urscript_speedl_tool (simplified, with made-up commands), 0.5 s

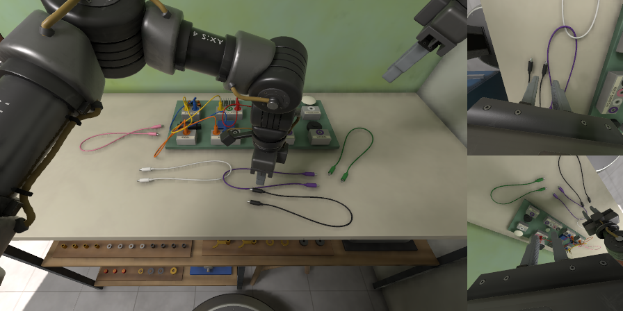R 304 215 388, -26 94 22, -65 0 -76, 25. L 70 454 316, 0 100 0, 24 0 97, 27. Base. Camera 535, 0 77 64, 100 0 0

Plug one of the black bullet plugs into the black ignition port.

right: speedl(in_tool([0.000, 0.000, 0.000, 0.00, 0.00, 0.00]), a=5)
right: rq_move(198)
left: speedl(in_tool([0.041, -0.005, 0.072, 0.00, -0.48, -0.06]), a=5)
left: rq_move(214)
set_base([0.000, 0.000, 0.000])
